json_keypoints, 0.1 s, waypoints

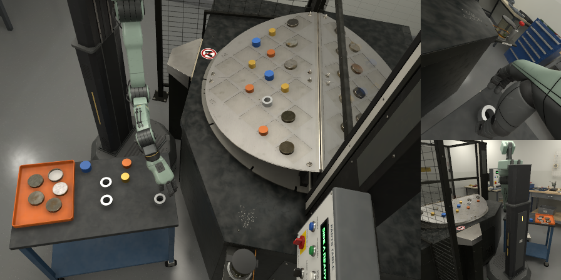R 475 -445 824, 2 1 -100, 84 -54 1, 75, tips 19 9 149, 31 103 150, 8 103 150, -13 48 80. Base. Camera 842 -1142 2292, -15 56 -81, 92 39 9
{"arm": {"points": [473.0, -445.4, 944.2, 435.1, -418.8, 823.7, 514.9, -470.5, 824.7], "thumb": [19.2, 8.8, 148.8], "index": [30.7, 103.2, 149.8], "middle": [8.2, 102.9, 149.8], "ring": [-13.3, 48.3, 79.8]}, "base": [0.0, 0.0, 0.000]}

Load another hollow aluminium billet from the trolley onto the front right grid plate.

{"arm": {"points": [465.8, -487.4, 929.5, 427.3, -459.6, 809.5, 504.5, -515.5, 809.6], "thumb": [19.3, 9.0, 148.3], "index": [30.8, 103.6, 149.6], "middle": [8.1, 102.7, 149.8], "ring": [-13.3, 48.2, 79.1]}, "base": [0.9, 0.1, -0.001]}
